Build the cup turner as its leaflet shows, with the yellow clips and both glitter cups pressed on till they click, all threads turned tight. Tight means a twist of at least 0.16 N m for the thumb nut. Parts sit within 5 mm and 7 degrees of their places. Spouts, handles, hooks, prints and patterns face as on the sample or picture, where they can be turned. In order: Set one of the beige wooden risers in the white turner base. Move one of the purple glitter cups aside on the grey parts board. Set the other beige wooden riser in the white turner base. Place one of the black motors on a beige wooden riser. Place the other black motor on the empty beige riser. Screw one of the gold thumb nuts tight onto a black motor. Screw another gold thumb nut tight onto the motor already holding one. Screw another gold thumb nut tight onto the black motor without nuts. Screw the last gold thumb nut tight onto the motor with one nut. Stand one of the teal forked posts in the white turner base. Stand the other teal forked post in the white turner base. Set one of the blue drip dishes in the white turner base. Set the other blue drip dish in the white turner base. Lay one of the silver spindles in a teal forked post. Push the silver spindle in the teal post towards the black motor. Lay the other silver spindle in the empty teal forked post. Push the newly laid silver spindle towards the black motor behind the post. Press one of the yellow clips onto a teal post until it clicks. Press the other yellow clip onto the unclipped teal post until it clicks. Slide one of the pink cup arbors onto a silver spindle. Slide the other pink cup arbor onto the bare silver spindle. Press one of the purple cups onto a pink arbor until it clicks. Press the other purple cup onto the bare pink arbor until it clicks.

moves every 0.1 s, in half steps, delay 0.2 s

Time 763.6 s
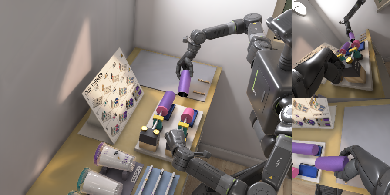C540 R567781635516565425430560537050t515513624i524579625m506577625r490543556l478542551e652719678 L545780514496585553509553416000t521456580i517453624m506457575r490460567l478461560e607749422

R545520404463514500500e531506491
R532530413469510499500 Li499496501
R516536430480506499500 Li499495501
R501536453e456486512
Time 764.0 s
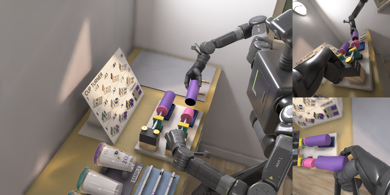C540 R577783616508543410433569527050t516513624i524579625m506577625r490543556l478542551e660721676 L545780514496585553509553416000t521456580i517453624m506457575r490460567l478461560e607749422

R495524476498502500500e463486510
R496510491 Li499494501
hold
hold
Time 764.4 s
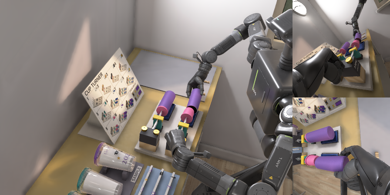C540 R578789607507537408434571524050t516513624i524579625m506577625r490543556l478542551e654719677 L545780514496585553509553416000t521456580i517453624m506457575r490460567l478461560e607749422

hold
Li499494502
hold
R494502501
hold
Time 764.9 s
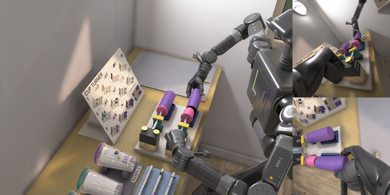C540 R578789607506538408434571524050t516513624i524579625m506577625r490543556l478542551e654719677 L545780514496585553509553416000t521456580i517452624m506457575r490460567l478461560e607749422

R494502501 Li499498500
hold
Li499498500
hold
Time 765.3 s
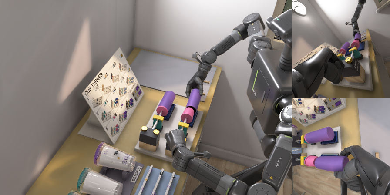C540 R577789607507538408434571524050t516513624i524579625m506577625r490543556l478542551e653719677 L545781514496585553509553416000t521456580i517449625m506457575r490460567l478461560e607749422

L500510502i499500500
L500514502
L500520502i500501500
Li500501500
L500520502i500502500
hold
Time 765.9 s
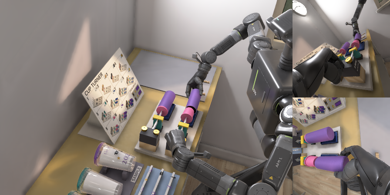C540 R577790607506538408434571524050t516513624i524579625m506577625r490543556l478542551e653719678 L545781514496585553509553416000t521456580i517448625m506457575r490460567l478461560e607750422

L499520504
Li500503499
L499522504i500504499
R497500497498502501500 L500526502i501505499
R497500497496504501500e500498502 L500528502
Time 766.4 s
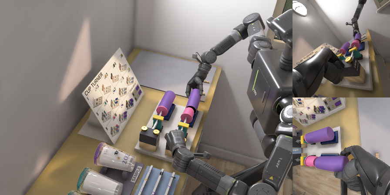C540 R577790607506538408434571524050t516513624i524579625m506577625r490543556l478542551e653719678 L545781514496584554509554416000t521456580i517448626m506457575r490460567l478461560e607750422

R497500495493506503500e500496500 L500530502i501506498
R496500493493504503500t504544486 L499532504i501506498
R493500488494504501500e489492502 Le497508505
R491500484e483490502
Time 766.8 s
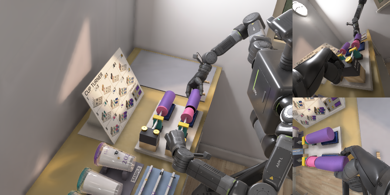C540 R577790607504535406433571524050t516513624i524579625m506577625r490543556l478542551e653718678 L545781514496584554509554416000t521456580i517448626m506457575r490460567l478461560e607750423

R488500479e475490502
R488498479e475494500 Li501507498
R487498476
R488500473 Li501508497
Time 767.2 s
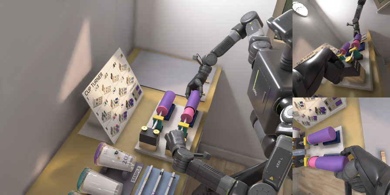C540 R576790604502533406434571523050t515513624i524579625m506577625r490543556l478542551e649717678 L545781514496584554509555417000t521456580i517448626m506457575r490460567l478461560e607750423

R486500464 Li501509497
R483498459 L500534502
R481498459
R485498466500500502500 Li501508497
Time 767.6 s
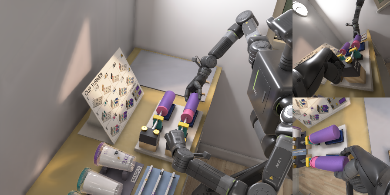C540 R574790598502533406434571523050t515513624i524579625m506577625r490543556l478542551e643716679 L544781515496584554509554417000t521456580i517451625m506457575r490460567l478461560e607750423

R490498479
hold
Li502510496
Li502511496
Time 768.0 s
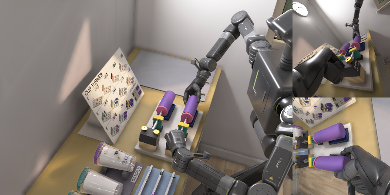C540 R572789593502533406433570523050t515513624i524579625m506577625r490543556l478542551e637717679 L545781514496584554509555417000t521456580i517449625m506457575r490460567l478461560e607750423

hold
R495500495
R492500490 Li502512495
R493500486
R491500486 Li502513495
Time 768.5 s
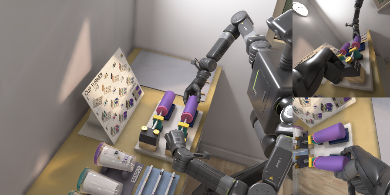C540 R572789592502533406433570523050t515513624i524579625m506577625r490543556l478542551e636717679 L544781514496584554509555417000t521456580i517450625m506457575r490460567l478461560e607750423

R493498486 Li502512495
R492498482 Li502513495
R491498477 Li502511496
R489496475 Li502511495
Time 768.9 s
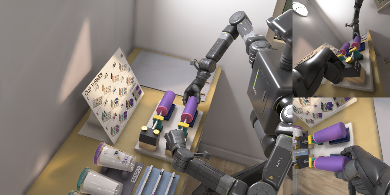C540 R572790591502533406433571523050t514513624i524579625m506577625r490543556l478542551e634718678 L544781515496584554509555417000t521456580i517452624m506457575r490460567l478461560e607750423

R488494473t507543487
R489492469
R489494469 Li502511495
R489494467 L503536495
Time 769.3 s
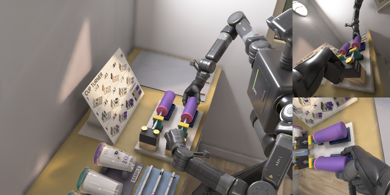C540 R571790590502533406434571524049t509513624i524578625m506577625r490543556l478542551e632718678 L544780515495584554509554416000t521456580i518454624m506457575r490460567l478461560e606750423

R489494467
R489492467
R489492467
Li501507497
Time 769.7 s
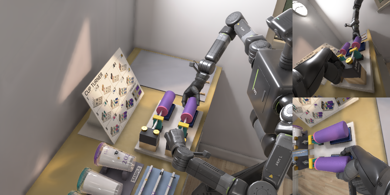C540 R570791589501534406434571525049t508513624i524577625m506576625r490543556l478542551e630719678 L544780515495584554509554416000t521456580i518455624m506457575r490460567l478461560e607750423

R497498493500500500500
Li501507497
R496500491
hold
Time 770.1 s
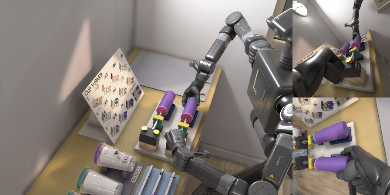C540 R570790589501535406434571526049t509513624i524577625m506576624r490543556l478542551e630719678 L544781515495584554509554416000t521456580i517451625m506457575r490460567l478461560e607750423

Li502513495
hold
R496500491t505526496i498488498m500488497 Li502512495
R497498495t500502500i500499500m500499500 Li502512495
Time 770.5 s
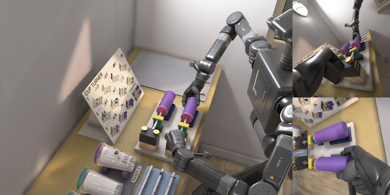C540 R570791589501535406434571525049t508513624i524577625m506576624r490543556l478542551e631718678 L545781514495584554509555417000t521456580i517450625m506457575r490460567l478461560e607750422

R499498498t500499500i500501500m500501500 Li502513495
Rt500499500i500502500m500501500 Li502512495
Rt500499500i500502500m500502500 Li502513495
R498500500t500498500i500502500m500502500 Li503515494
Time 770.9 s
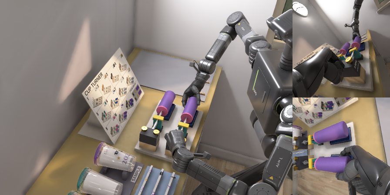C540 R570790589501535406434571525053t508510624i524579625m506578625r490543556l478542551e631718678 L545781514496584555509555417000t521456580i517449625m506457575r490460567l478461560e607750423

Rt503493500i500507500m500508500r500499502l500499501
Rt505491500i500512500m500513500r500497506l500498505 Li503515494
Rt506493500r500498505l500499504
Rt504497500i499505500m500506500r500497506l501498504 Li503515493
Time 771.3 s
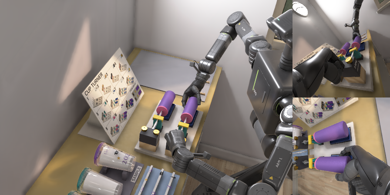C540 R571790589501534406434571525062t509506624i524584625m506583625r490543557l478541551e632718678 L544781514496584554509555417000t521456580i517450625m506457575r490460567l478461560e607750423

R499500504l501499504 L500530498
R505498522t501501500r500499503l501499504 L500516498
R512494544502500499500 L500502498i503516493
R519482562r500501501 L500484498i502513494
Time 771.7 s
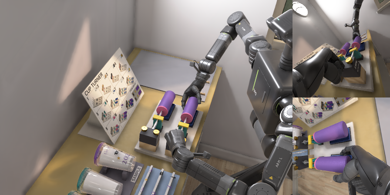C540 R571790590501534406434571525075t514501624i524591625m506591625r490539564l479539557e632718678 L544780515496584554509555417000t521456580i517451625m506457575r490460567l478461560e607750423

R521460560r500501501l500500501 L503468497i502513494
R516424539 L502456499i501506497
R505398505t501498500i500503500m500503500e568494491 L500458498i499493503
R492390473t501492500i500508500m500508500 L500476498i498492504
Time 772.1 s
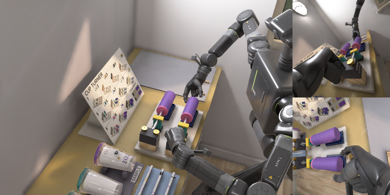C540 R574786601501535406434571526074t514502624i523591625m506591625r490540565l479539559e645715679 L545777515496585553509553416000t521456580i519464619m506457575r490460567l478461560e606749422

R483404457t501487500i500512500m500513501 L499492498i498492504
R480424452500500500500t500488499i500510499m500512500 Li499494502
R485448460i500506499
R491474477i500503499
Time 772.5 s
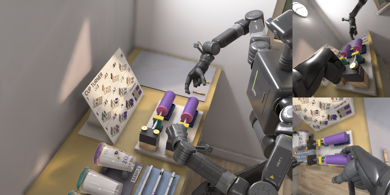C540 R573766596501536407434571526094t515492624i524602625m506602626r490540566l479539560e653714678 L545772514496585552509553415000t521456580i518454624m506457575r490460567l478461560e606747421

hold
hold
hold
hold
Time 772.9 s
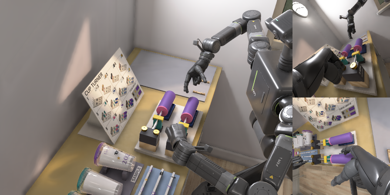C540 R571761593501536407434571526096t515488623i524606624m506606625r490540566l479539560e649715678 L545773514496585553509553415000t521456580i518455624m506457575r490460567l478461560e606747421

hold
L496502499
hold
hold
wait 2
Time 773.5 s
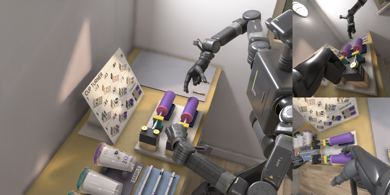C540 R571761593501535406434571526096t515488623i524606624m506606625r490540566l479539560e650715678 L544773515496585553509553415000t521456580i518455624m506457575r490460567l478461560e605747421

hold
L495482485e501484494
L489462469
L479436448
L477424439
L477426439
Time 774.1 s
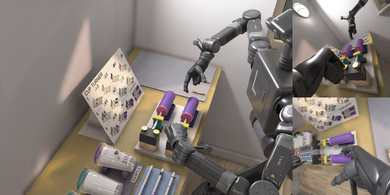C540 R571761593501535406434571526096t515488623i524606624m506606625r490540566l479539560e649714678 L543768511496585553509553415000t521456580i518455624m506457575r490460567l478461560e606744420

L484442453
L490468473
hold
hold
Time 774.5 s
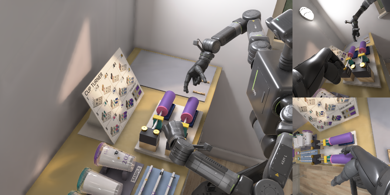C540 R571762593501535406434571526096t515488623i524606624m506606625r490540566l479539560e649714678 L539756501496585553509553416000t521456580i518455624m506457575r490460567l478461560e606739418

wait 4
Lt500499501i499496501
Lt500500512i498483504m500499509r500501503
Lt497515536i499463505m499492529r499501521l501502512
Lt494542543i501451502m498465547r498477548l499492536
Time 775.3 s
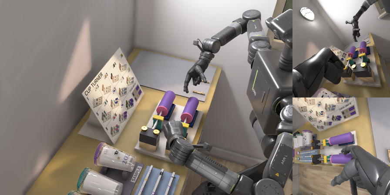C540 R571762593501535406434571526096t515488623i524606624m506606625r490540566l479539560e649714678 L539755500496585553509553415000t521456580i518454624m506457575r490460567l478461560e606738418

Lt495553530i504456498m498446540r496442551l496461547
Lt497543509i503474496m499451521r498439533l493435530
Li503484496m500472504l496447509
Lt500508498m500485500r501480498l499472495
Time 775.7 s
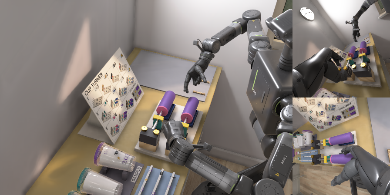C540 R571762593501535406434571526096t515488623i524606624m506606625r490540566l479539560e649714678 L539755500496585553509553415056t516490625i518410628m504428621r488441614l476454596e606738418

Ll500489495
Lr500494499l500494497
Ll499496498
hold
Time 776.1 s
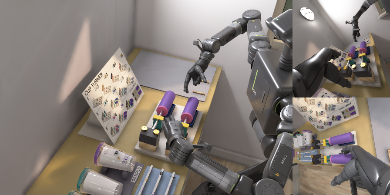C540 R571762593501535406434571526096t515488623i524606624m506606625r490540566l479539560e649714678 L539755500496585553509553415096t515512623i521395624m504396626r488395622l473400604e606739418

hold
hold
hold
hold
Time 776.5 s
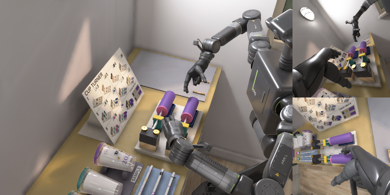C540 R571762593501535406434571526096t515488623i524606624m506606625r490540566l479539560e649714678 L539755500496585553509553415096t515512623i521394624m504394626r487393621l472396602e606739418

hold
hold
hold
hold
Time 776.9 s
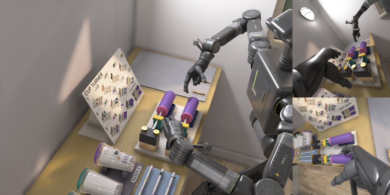C540 R571762593501535406434571526096t515488623i524606624m506606625r490540566l479539560e649714678 L539755500496585553509553415096t515512623i521394624m504394626r487393621l472396602e606738418

hold
hold
hold
hold
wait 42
done
